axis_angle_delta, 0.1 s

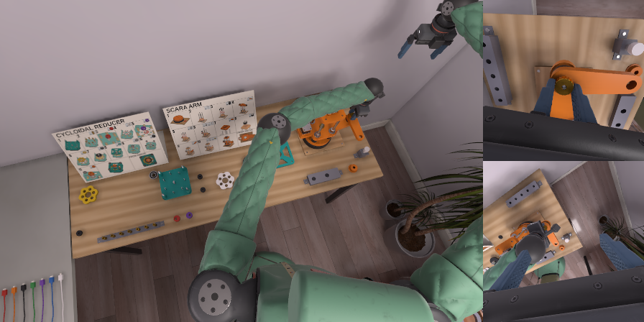R 944 -406 517, 0 0 -100, 5 -100 0, 110. L 885 -296 169, 0 0 -100, -99 -15 0, 27. Base. Camera 170 178 1329, 35 3 -94, 8 -100 0

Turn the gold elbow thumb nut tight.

right position: 0.0 0.0 0.0
left position: 0.1 0.1 0.1; rotation: 0.00 0.01 -1.00 11.0; gripper: 2.3
base: 0.0 0.0 0.0
